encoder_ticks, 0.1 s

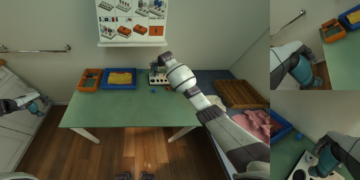R joints 59 25 -35 82 26 -70 23, 863 -180 77, 0 0 -100, 100 10 0, 52, tips 21 22 154, 30 94 155, 5 95 155. L joints 38 110 -57 130 30 -32 84, 443 544 161, -1 -1 -100, -97 -25 1, 56, tips 22 -19 154, 30 -96 155, 6 -96 155. Torso joints 509. Base. Head 0 52. Camera 170 0 693, 61 0 -79, 0 -100 0
2718,2328,1655,2978,2347,1251,2307,52,21,22,154,30,94,155,5,95,155,2475,3302,1399,3525,2393,1683,3009,56,22,-19,154,30,-96,155,6,-96,155,509,0,0,2048,2047,2640

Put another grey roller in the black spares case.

2719,2330,1655,2977,2354,1250,2301,52,21,22,154,30,95,155,5,95,155,2477,3307,1390,3523,2389,1688,3015,56,22,-19,154,30,-96,155,6,-95,154,509,0,0,2048,2047,2640
